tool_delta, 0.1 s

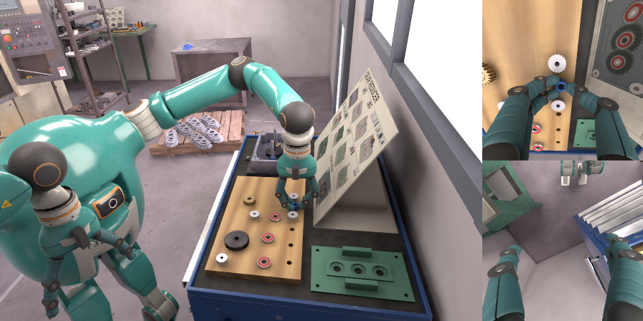R -303 461 388, 0 100 0, 59 0 80, 126, tips 0 -75 146, 12 74 147, -12 74 147. L 94 534 645, 0 100 0, 98 0 -21, 8, tips 0 13 145, 12 -13 147, -12 -11 146. Base. Camera 1534, -4 52 85, 100 8 0

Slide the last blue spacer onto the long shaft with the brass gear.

Rm500500500 L500500500500500500492t500494498i500506498m500504498
